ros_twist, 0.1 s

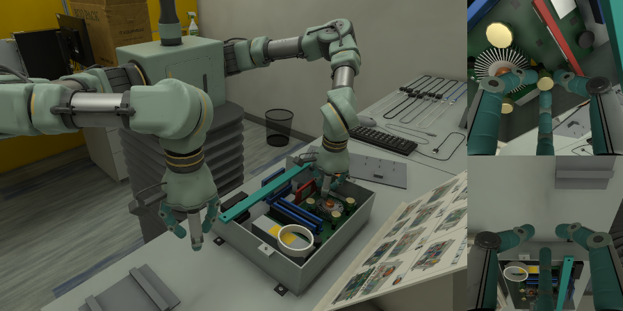R 491 -303 187, 0 0 -100, -87 49 0, 32, tips 0 -24 147, 21 12 147, -21 12 147. L 512 134 68, -9 15 -99, -99 8 10, 24, tips 0 21 147, 18 -9 145, -17 -9 146. Base. Camera 833 -525 587, -62 59 -51, 70 72 -2

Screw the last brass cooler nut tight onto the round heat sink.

right_twist: {linear: {x: 0.000, y: 0.000, z: 0.000}, angular: {x: 0.00, y: 0.00, z: 0.00}}
right_gripper: {position: 0.032}
right_thumb: {thumb_x: 0.000, thumb_y: 0.000, thumb_z: 0.000}
right_index: {index_x: 0.000, index_y: 0.000, index_z: 0.000}
right_middle: {middle_x: 0.000, middle_y: 0.000, middle_z: 0.000}
left_twist: {linear: {x: 0.001, y: -0.002, z: 0.012}, angular: {x: 0.19, y: -0.36, z: 2.19}}
left_gripper: {position: 0.025}
left_thumb: {thumb_x: 0.000, thumb_y: 0.009, thumb_z: 0.000}
left_index: {index_x: 0.000, index_y: 0.000, index_z: 0.000}
left_middle: {middle_x: -0.009, middle_y: -0.008, middle_z: 0.000}
cmd_vel: {linear: {x: 0.000, y: 0.000}, angular: {z: 0.00}}
